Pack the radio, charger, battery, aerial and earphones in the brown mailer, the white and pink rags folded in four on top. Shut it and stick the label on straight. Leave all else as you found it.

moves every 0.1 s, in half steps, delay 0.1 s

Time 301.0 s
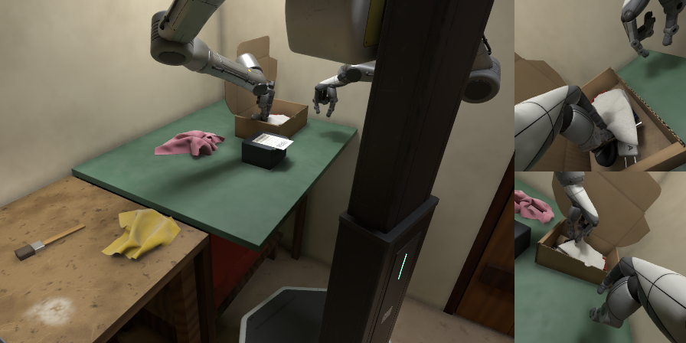C530 R567605556500600500433500574017t515528634i517574636m507547580r489543571e656555487 L514613561502600504454505411000t516463634i519447635m507452568r489453560e453531471

L490510479493502504500t503470488
L494506486494502503500t503470488
L497502492t503470488
Lt503470488
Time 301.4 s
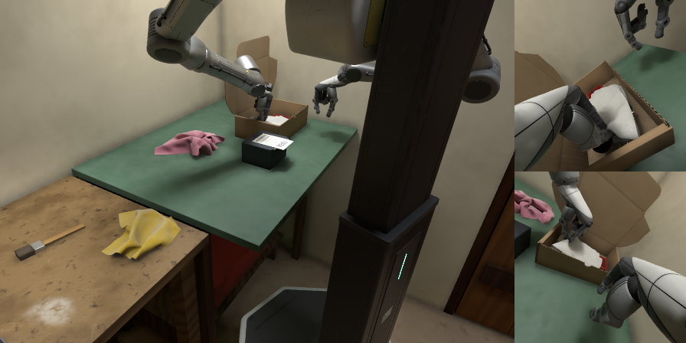C530 R567605556500600500433500574017t515528634i517574636m507547580r489543571e656555487 L512615558500600500453500412000t516463634i519447635m507452568r489453560e451530470

Lt503470488
Lt503470488
Lt503470488
Lt503470488
Lt503470488
Lt503470488
Lt503470488
L500502497500498500500t503470488
L500510497t503470488
L501512499t503470488
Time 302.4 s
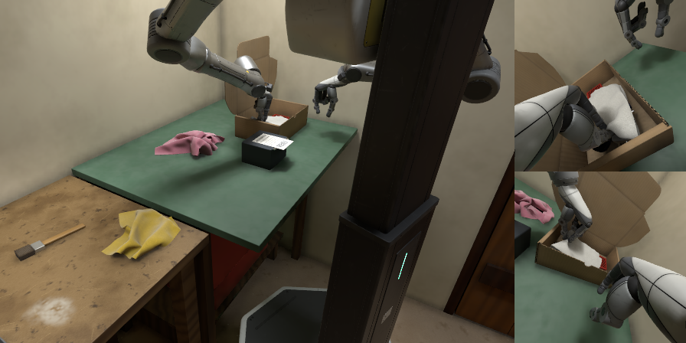C530 R567605556500600500433500574017t515528634i517574636m507547580r489543571e656555487 L512617557500600500454500411000t516463634i519447635m507452568r489453560e452531470

Lt503470488
Lt503470488
Lt503470488
Lt503470488
Lt503472489i505527486r500501500
Lt502483494i502512494m500501504r500502503
Lt499500498i498488501m500500508r500501505
